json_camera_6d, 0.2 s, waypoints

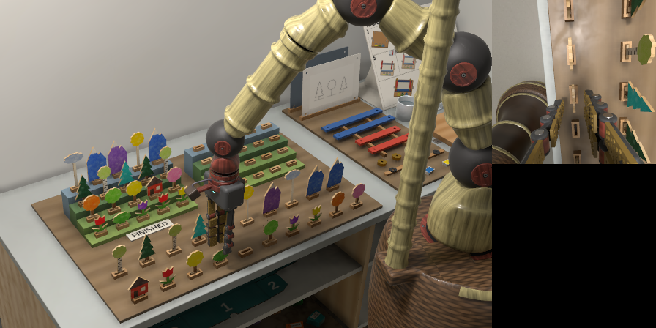R -55 179 1694, -4 84 55, -57 -47 68, 30. Base. Camera 1155, 4 -84 -55
{"arm": {"position": [-0.055, 0.179, 1.694], "rotation": [-0.821, 0.282, -0.497, -0.569, -0.469, 0.675], "gripper": 0.030}, "base": [0.000, 0.000, 0.000]}

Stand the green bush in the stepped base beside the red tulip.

{"arm": {"position": [-0.056, 0.183, 1.697], "rotation": [-0.816, 0.287, -0.502, -0.577, -0.466, 0.671], "gripper": 0.030}, "base": [0.000, 0.000, 0.000]}
